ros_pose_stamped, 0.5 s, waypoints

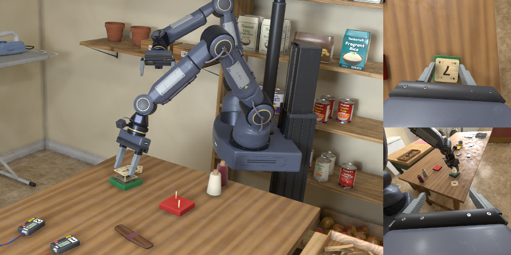R 431 -24 288, 6 89 -46, 99 -9 -5, 110. L 532 405 59, 28 25 -93, 68 -74 0, 60. Camera 469 1885 738, -10 -94 -33, -99 8 7
right_pose: {position: {x: 0.4310, y: -0.0239, z: 0.2875}, orientation: {x: -0.640, y: -0.566, z: -0.371, w: 0.364}}
right_gripper: {position: 0.1100}
left_pose: {position: {x: 0.5324, y: 0.4046, z: 0.0587}, orientation: {x: -0.915, y: -0.357, z: -0.178, w: 0.067}}
left_gripper: {position: 0.0597}

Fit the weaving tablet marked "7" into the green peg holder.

right_pose: {position: {x: 0.4313, y: -0.0238, z: 0.2872}, orientation: {x: -0.640, y: -0.566, z: -0.371, w: 0.364}}
left_pose: {position: {x: 0.5324, y: 0.4046, z: 0.0447}, orientation: {x: -0.914, y: -0.360, z: -0.176, w: 0.068}}
left_gripper: {position: 0.0707}
